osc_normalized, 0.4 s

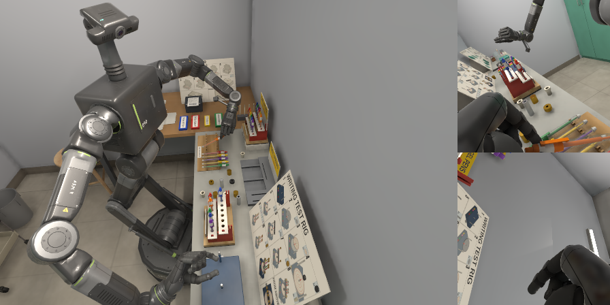R 458 -429 235, 97 21 16, -26 87 42, 9, tips 15 30 124, 16 64 125, 6 44 74, -10 41 66, -21 39 60. L 274 275 128, -21 -35 -91, -17 93 -32, 1, tips 15 -34 124, 16 -57 125, 7 -44 69, -10 -41 61, -21 -40 55. Base. Camera 599 -689 928, -21 71 -67, 97 25 -4

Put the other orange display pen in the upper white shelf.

[0.000, -0.002, -0.001, 0.000, 0.000, 0.000, 0.80, 0.000, 0.000, 0.000, 0.000, 0.000, 0.000, 0.000, 0.000, 0.000, 0.000, 0.000, 0.000, 0.000, 0.000, 0.000, 0.098, -0.342, 0.441, 0.077, -0.182, 0.023, 1.00, 0.000, 0.000, 0.000, 0.000, 0.000, 0.000, 0.000, -0.001, -0.020, 0.001, -0.007, -0.015, -0.001, -0.008, -0.013, 0.000, 0.000, 0.000]
